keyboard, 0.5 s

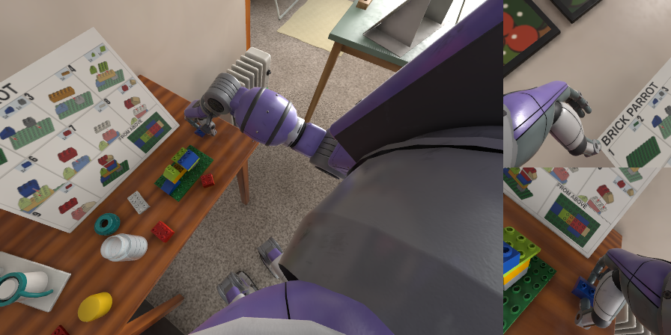R -160 529 370, 1 100 -1, -87 1 50, 17, tips 17 23 107, 18 66 108, 7 45 63, -10 43 56. L -541 210 119, -44 82 35, 48 55 -69, 50, tips 16 -14 124, 24 -79 125, 6 -79 125, -10 -41 66. Base. Head -40 66. Camera 538, 0 91 41, 100 0 0

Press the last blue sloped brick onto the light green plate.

R> f12 w1 x15 L> x1
